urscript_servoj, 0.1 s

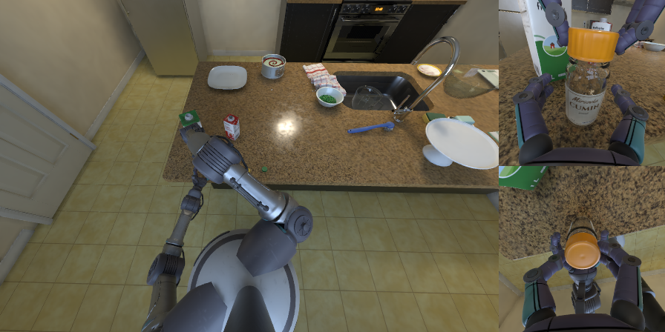R joints 126 -14 -15 73 25 -57 133, 420 -160 1010, 0 0 -100, -82 -57 0, 30, tips 0 -21 95, 8 21 96, -8 20 96. L joints 42 -1 116 66 15 0 -68, 422 -156 959, 56 -83 -4, -83 -56 0, 66, tips 0 40 96, 8 -38 97, -8 -38 97. Torso joints 382. Camera 28 -46 1604, 36 -34 -87, -69 -72 0
servoj([2.2029, -0.2503, -0.2630, 1.2736, 0.4340, -0.9976, 2.3280]) # right
rq_move(163) # right
set_thumb([0.000, -0.021, 0.095]) # right
set_index([0.008, 0.021, 0.096]) # right
set_middle([-0.008, 0.020, 0.096]) # right
servoj([0.7367, -0.0088, 2.0171, 1.1497, 0.2552, 0.0045, -1.1814]) # left
rq_move(52) # left
set_thumb([0.000, 0.040, 0.096]) # left
set_index([0.008, -0.038, 0.097]) # left
set_middle([-0.008, -0.038, 0.097]) # left
set_torso([0.382])

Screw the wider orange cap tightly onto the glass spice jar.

servoj([2.1953, -0.2487, -0.2605, 1.2740, 0.4349, -0.9912, 2.3241]) # right
rq_move(207) # right
set_thumb([0.000, 0.014, 0.073]) # right
set_index([0.008, -0.010, 0.082]) # right
set_middle([-0.008, -0.010, 0.082]) # right
servoj([0.7381, -0.0094, 2.0161, 1.1474, 0.2560, 0.0036, -1.1805]) # left
rq_move(51) # left
set_index([0.008, -0.039, 0.097]) # left
